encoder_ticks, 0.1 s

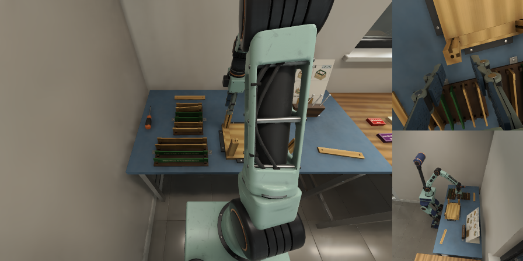R joints -12 29 -20 98 12 54 77, 534 -28 177, 1 0 -100, -100 0 -1, 46. Torso joints 368. Base. Head 0 53. Camera -6 134 688, 61 0 -79, 0 -100 0
1908,2383,1815,3166,2190,2661,2923,46,368,0,0,2048,2048,2647

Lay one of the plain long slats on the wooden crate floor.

1851,2343,1814,3212,2175,2656,2980,46,368,0,0,2048,2049,2646
